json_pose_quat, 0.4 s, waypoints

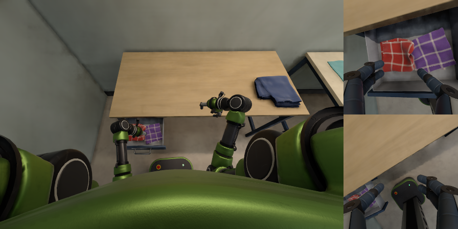R 415 -257 1032, 20 0 -98, -49 -87 -10, 70, tips 0 -44 145, 12 42 146, -12 43 147. L 374 222 854, 28 16 -95, -28 -93 -24, 70, tips 0 44 145, 12 -43 147, -12 -43 146. Base. Camera 92 -5 1706, 42 -3 -91, -8 -100 0
{"right": {"position": [0.415, -0.257, 1.032], "rotation": [0.026, -0.961, 0.257, -0.097], "gripper": 0.070, "thumb": [0.000, -0.044, 0.145], "index": [0.012, 0.042, 0.146], "middle": [-0.012, 0.043, 0.147]}, "left": {"position": [0.374, 0.222, 0.854], "rotation": [0.100, -0.974, 0.157, -0.129], "gripper": 0.070, "thumb": [0.000, 0.044, 0.145], "index": [0.012, -0.043, 0.147], "middle": [-0.012, -0.043, 0.146]}, "base": [0.000, 0.000, 0.000]}

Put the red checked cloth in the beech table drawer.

{"right": {"position": [0.414, -0.257, 1.032], "thumb": [0.000, -0.044, 0.146], "index": [0.012, 0.043, 0.146]}, "left": {"position": [0.380, 0.224, 0.844], "rotation": [0.100, -0.974, 0.158, -0.129], "gripper": 0.060, "thumb": [0.000, 0.039, 0.145], "index": [0.012, -0.038, 0.147], "middle": [-0.012, -0.038, 0.146]}}
